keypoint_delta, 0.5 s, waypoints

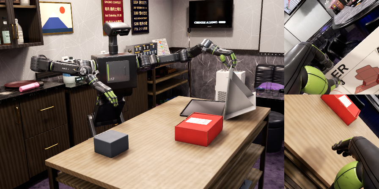R -213 462 1614, 7 100 -3, 93 -8 -35, 96, tips 15 -12 123, 21 106 124, 4 106 125, -13 106 122, -28 104 102. L 555 301 1836, 40 89 -21, -74 45 49, 0, tips 15 -35 124, 20 -53 125, 5 -49 124, -12 -48 122, -27 -51 109. Base. Camera 592, -1 25 97, 100 3 0

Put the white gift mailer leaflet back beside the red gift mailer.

R500500500t500500500i500499500m500500500r500500500l500500500 L469461512511495494504499499t501483494i500510497m500508497r500500500l499500500 B500500500
